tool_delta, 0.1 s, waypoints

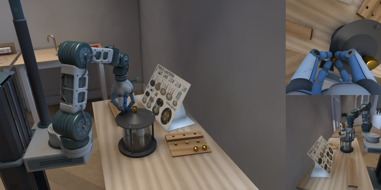R -129 589 1095, 0 100 0, -16 0 -99, 19, tips 0 -18 157, 19 0 157, 0 19 158, -19 0 156. Base. Camera 785, -2 43 90, 100 5 0

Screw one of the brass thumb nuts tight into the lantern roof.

R500500500500500498509t500494500i506500500m500506500r494500500 B500500501
